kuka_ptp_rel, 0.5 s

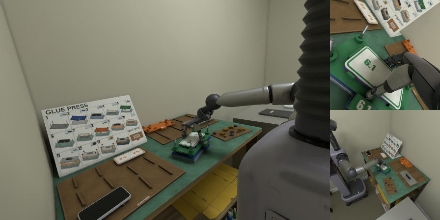R joints 146 78 30 107 -81 -45 8, 493 -285 56, -3 10 -99, 96 28 0, 81, tips 12 -8 104, 18 86 105, 3 86 105, -11 87 102. Torso joints 627. Base. Camera 47 205 366, 77 -59 -24, -63 -77 -10

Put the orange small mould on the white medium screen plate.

PTP_REL {A1 2.61, A2 -0.11, A3 1.09, A4 -0.18, A5 1.45, A6 -3.41, A7 -0.04}
SET_thumb({thumb_x 0.4, thumb_y -1.0, thumb_z 0.4})
